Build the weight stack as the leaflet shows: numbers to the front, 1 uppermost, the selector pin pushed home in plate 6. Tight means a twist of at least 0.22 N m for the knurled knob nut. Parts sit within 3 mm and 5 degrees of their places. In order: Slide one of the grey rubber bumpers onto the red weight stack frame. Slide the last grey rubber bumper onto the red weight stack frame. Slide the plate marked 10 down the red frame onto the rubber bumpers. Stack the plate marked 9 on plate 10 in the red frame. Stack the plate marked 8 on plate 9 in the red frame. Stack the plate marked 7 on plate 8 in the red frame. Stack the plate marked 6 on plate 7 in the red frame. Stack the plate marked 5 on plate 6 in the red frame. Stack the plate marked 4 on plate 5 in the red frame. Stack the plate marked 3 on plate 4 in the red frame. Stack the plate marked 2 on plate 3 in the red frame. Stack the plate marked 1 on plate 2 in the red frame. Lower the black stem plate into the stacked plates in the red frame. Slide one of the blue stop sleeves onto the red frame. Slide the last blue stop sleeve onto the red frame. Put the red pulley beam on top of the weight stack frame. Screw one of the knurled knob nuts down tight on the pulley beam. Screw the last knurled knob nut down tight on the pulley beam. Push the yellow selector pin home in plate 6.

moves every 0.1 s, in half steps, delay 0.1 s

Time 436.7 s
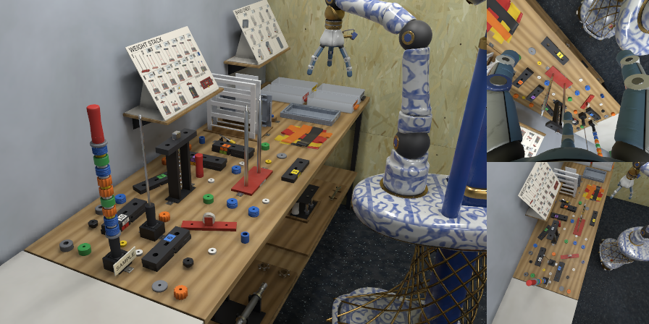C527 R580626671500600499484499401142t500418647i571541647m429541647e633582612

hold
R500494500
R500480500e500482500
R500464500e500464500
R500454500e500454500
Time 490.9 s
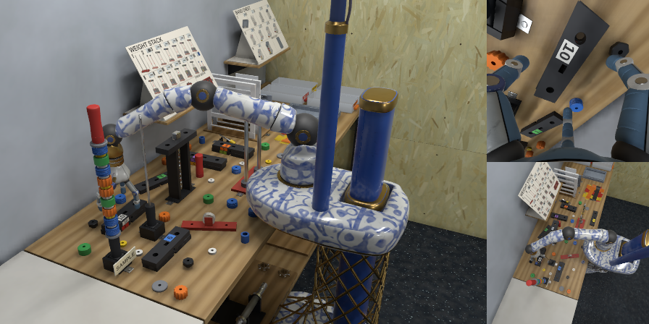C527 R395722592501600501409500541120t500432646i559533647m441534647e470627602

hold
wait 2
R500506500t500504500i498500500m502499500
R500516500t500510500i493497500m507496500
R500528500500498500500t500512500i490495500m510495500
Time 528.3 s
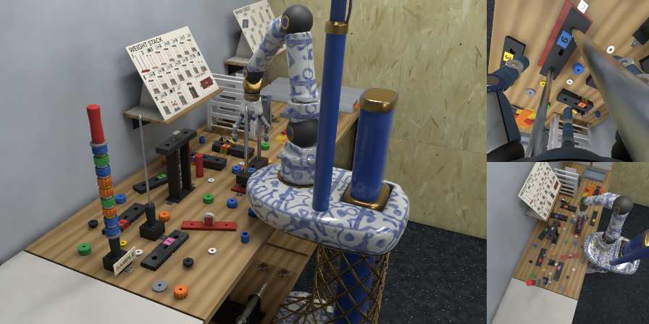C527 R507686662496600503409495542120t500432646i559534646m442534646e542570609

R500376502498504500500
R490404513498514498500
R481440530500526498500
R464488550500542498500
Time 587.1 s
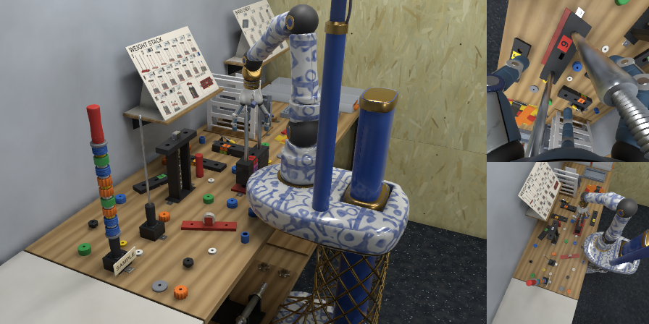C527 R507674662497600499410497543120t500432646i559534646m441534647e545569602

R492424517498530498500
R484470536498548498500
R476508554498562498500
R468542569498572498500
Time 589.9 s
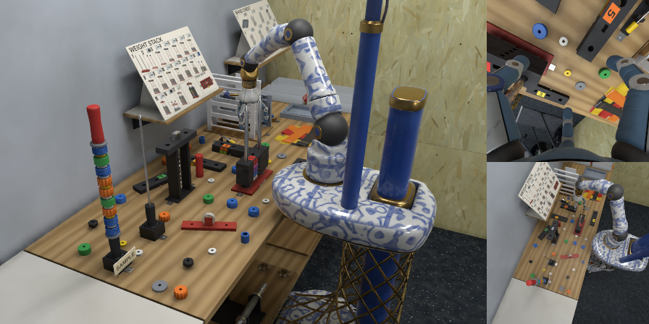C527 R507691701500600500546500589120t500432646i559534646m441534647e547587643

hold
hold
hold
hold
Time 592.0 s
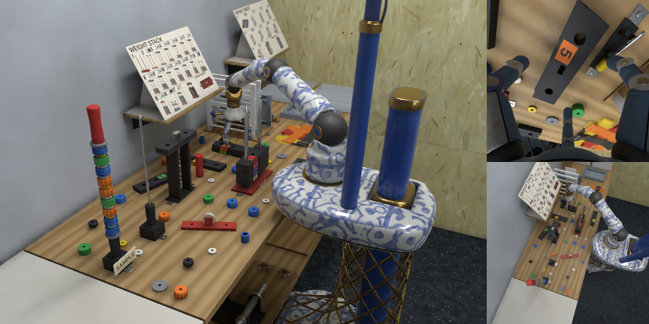C527 R491722728501600500546500589120t500432646i559534646m441534647e531626666

hold
R498498500
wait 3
R500508500t500509500i494497500m505497500
R500516498500498502500t500515500i489494500m510494500
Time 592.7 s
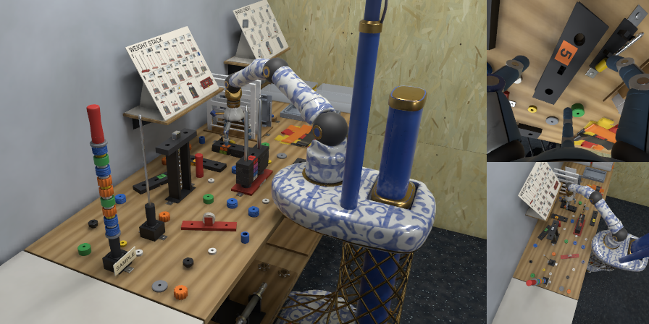C527 R490722728501600500546500589120t500432646i559534646m441534647e531626665

R500526498i489494500m511494500
R500534498t500506500i489493500m511494500
R500538498t500502500i489494500m511494500
R500536498t500502500i489494500m510494500
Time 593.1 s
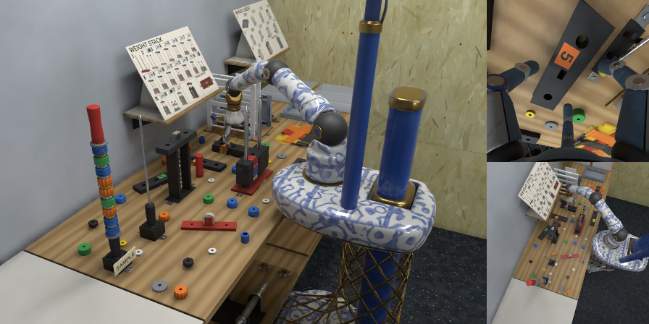C527 R490727727500600500545501589093t500446646i547527646m453527647e531628666

R500528498t500506500i489494500m510494500
R500518500t500508500i490494500m502498500
R498508498t500511500i490493500m498500500
R498504496t500512500i491493500
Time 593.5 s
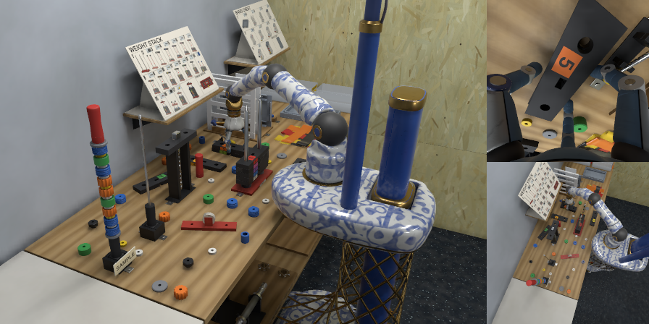C527 R490733727500600500545500589073t500452646i535522646m462523647e530632667

Rt500499500i491492500
R498502496i490491500m498500500
Rt500505499i496493498m505496499
R499500494t500518496i487488494m518489496
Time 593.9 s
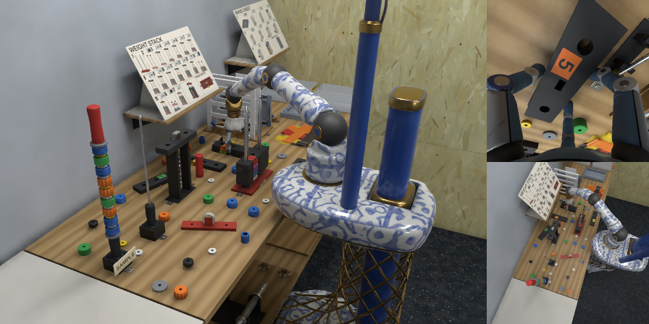C527 R490734727500600500545500589071t500454647i530522648m460524647e530632667

Rt500527493i478482488m528484491
Rt500529492i474478485m526482490
Rt500531491i477476487m519481492
Rt500530491i483476489m511480494
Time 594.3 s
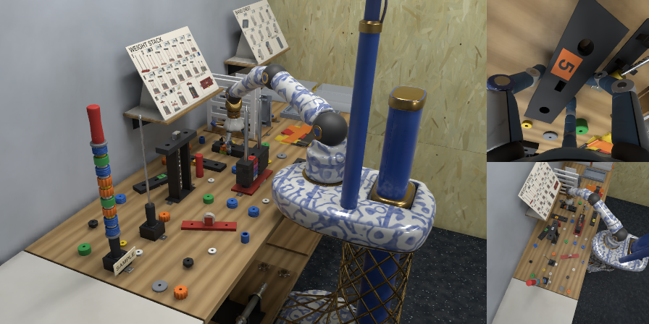C527 R490734727500600500545500589054t500457646i521522644m476522644e530632667

Rt500529492i486475490m510479494
Ri486474490m509479494
hold
Ri488474490m509479494
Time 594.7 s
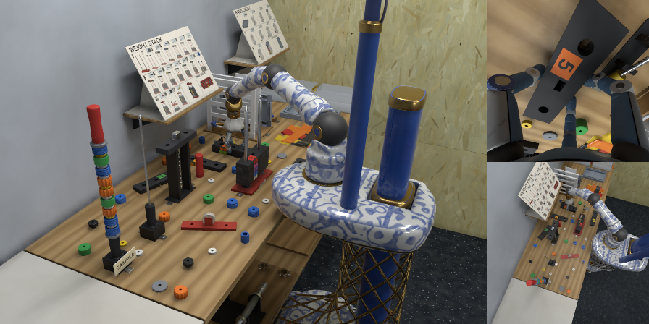C527 R490734727500600500545500589053t500456647i519521644m475520644e530632667

hold
Rt500530491i490474490m508479494
hold
Ri491473491m507479494
hold
Ri493472491m505479495
hold
Ri494472491m504479495
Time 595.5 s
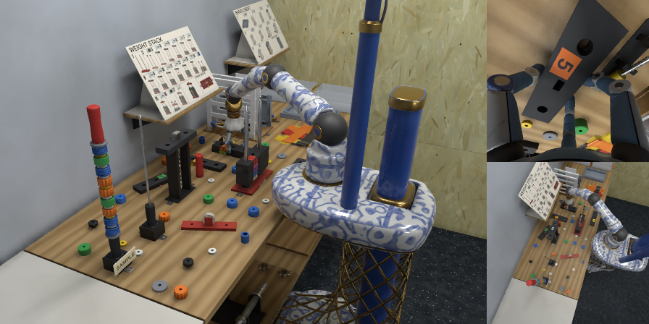C527 R490734727500600500545500589053t500455647i519519645m475518645e530632667

hold
Rm503478495
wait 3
R500494498
R500492498
R500490498
R498488498
R498486498
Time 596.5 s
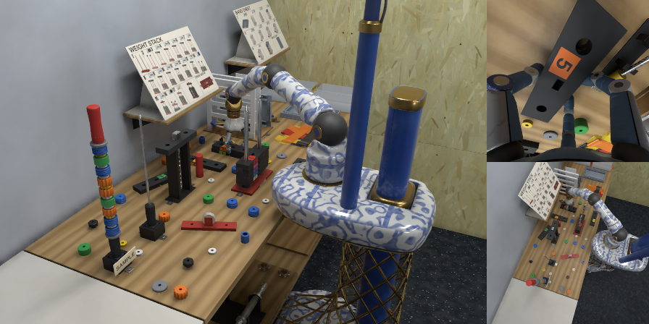C527 R490734727500600500545500589054t500454647i519518645m474517645e530631667

R500484498
R500484500t500533490i495475492
R502484500500500500500
hold
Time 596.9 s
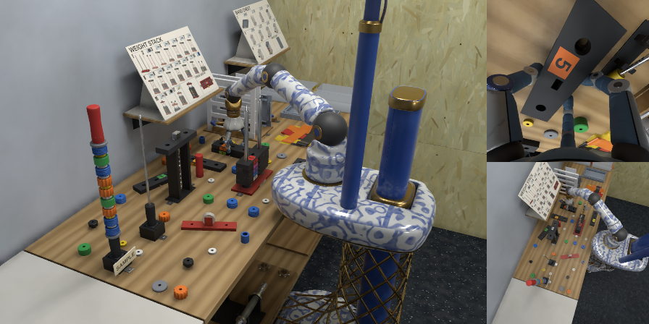C527 R490733727500600500545500589054t500453647i519517645m474516645e530630667

hold
R500484500
hold
hold
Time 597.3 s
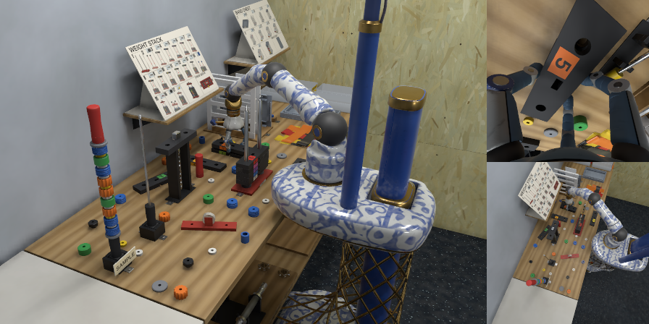C527 R490731727500600500545500589054t500453647i519517645m473516645e530630666

R502486498
R502476498
R500464496498496500500
R501456494498494500500
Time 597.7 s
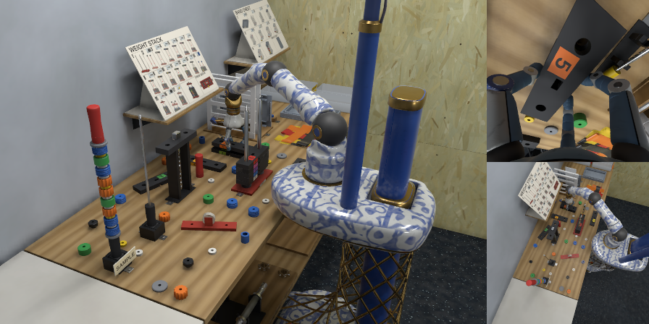C527 R490729727500600500545500589054t500453647i519517645m473516645e530629666

R499444490498488502500
R502436482498480502500
R501424476500470500500
R499416472500462500500e522440480
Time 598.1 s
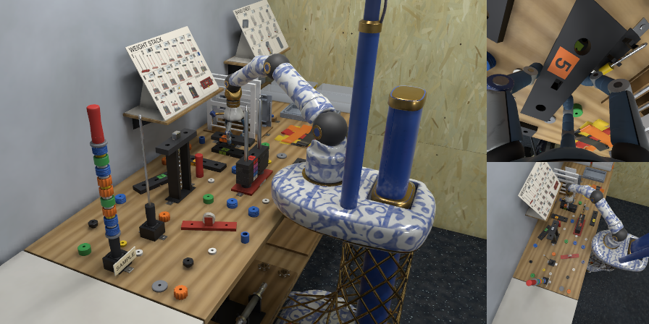C527 R490719724500600500534500594054t500452647i519517645m473516645e532621664

R498410464500454500500e527436477
R500408460498448500500e527436473
R499408456498442500500e525438471
R499408454500438500500e526440469
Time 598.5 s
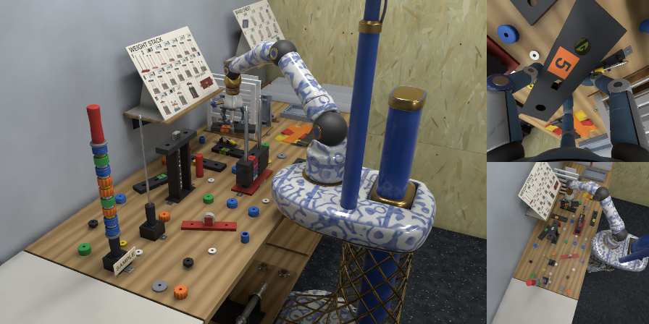C527 R489701717500600501500499600053t500452647i519517645m473516645e537608659

R499408454500438498500e526446467
R501408454498438498500
R499410454498438498500
R499410454500440500500
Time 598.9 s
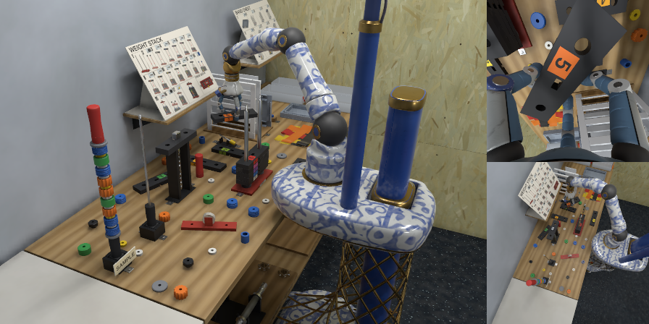C527 R489684707499600501455498589053t500452647i519517645m474516645e542596651

R502408450500444500500
R506408446498448498500
R508410443498456498500
R511410439498464498500i496476493m503481495
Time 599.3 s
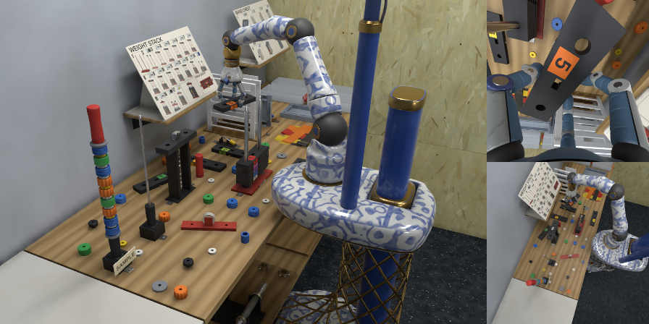C527 R489666697498600502423498564053t500452647i519517645m474516645e548586642

R517412436498470498500
R524414432498476498500
R532426427498484498500
R539440424500490498500
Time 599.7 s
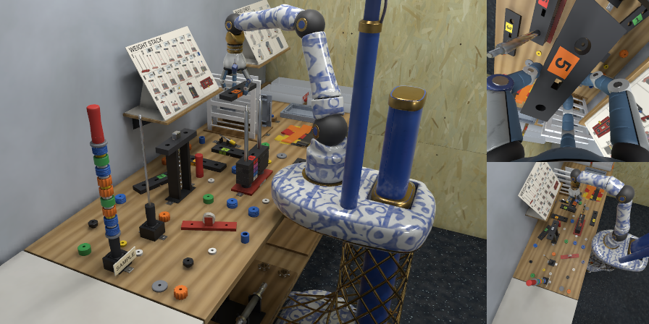C527 R493649683498600502412497547054t500452647i519517645m473516645e554577630

R542458426500494498500
R540474434498496498500
R536490446
R533502455498498498500
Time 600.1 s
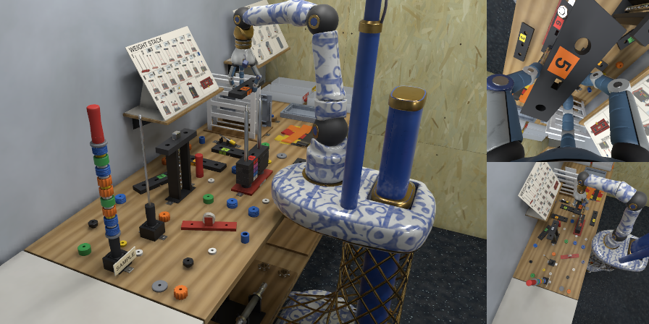C527 R501643668498600502409497542054t500452647i519517645m474516645e561571613

R530510465
R523512476
R513508487498500498500
R507504495
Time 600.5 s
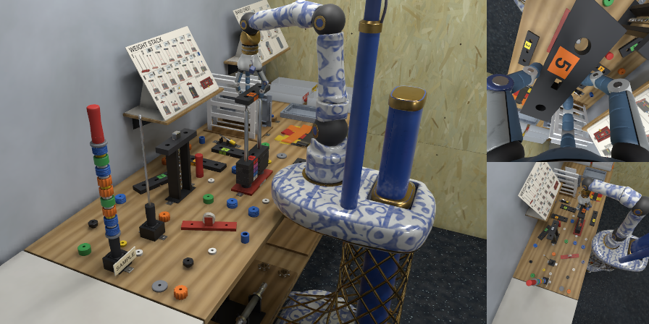C527 R506646662498600502409498542054t500452647i519517645m473516645e564569604

hold
hold
hold
R500496500
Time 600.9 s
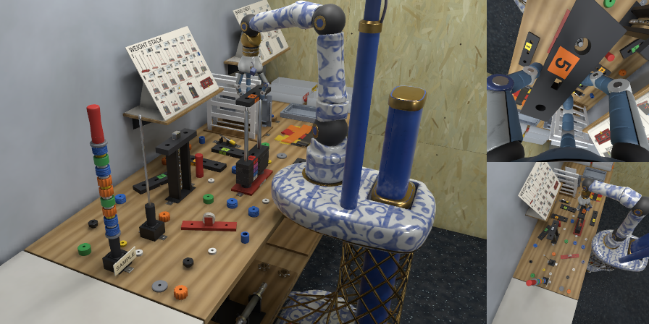C527 R507647662499600502409498542054t500452647i519517645m473516645e565569603

R498500502
R498508502
R498516502498500500500
R500522502
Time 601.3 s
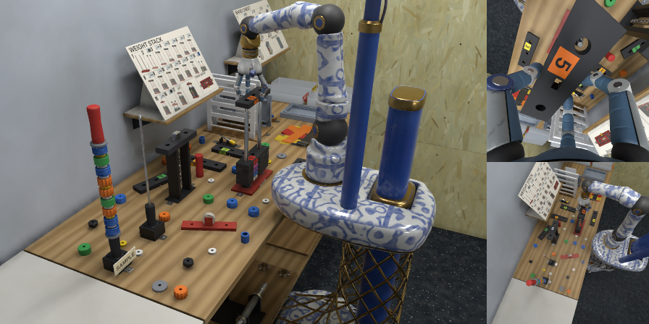C527 R506650662499600502409498542054t500452647i519517645m473516645e564569604

R500522502
R500518500
R500512498
R502506498
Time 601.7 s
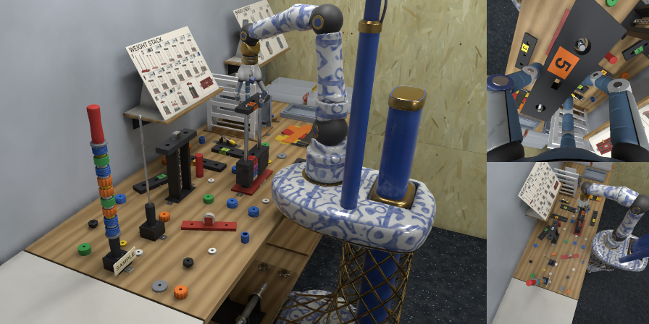C527 R506655662498600501409498542054t500452647i519517645m473516645e564570607

R500502500
R500496500
hold
hold
R500502500
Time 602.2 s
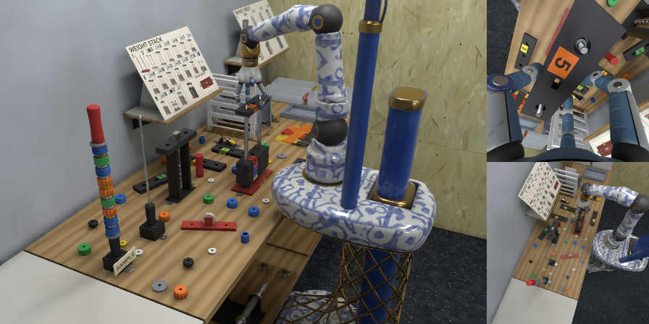C527 R506657662498600501409498542054t500452647i519517645m474516645e563570607

R500514500
R500530500498500500500
R500542500
R500558502498500500500
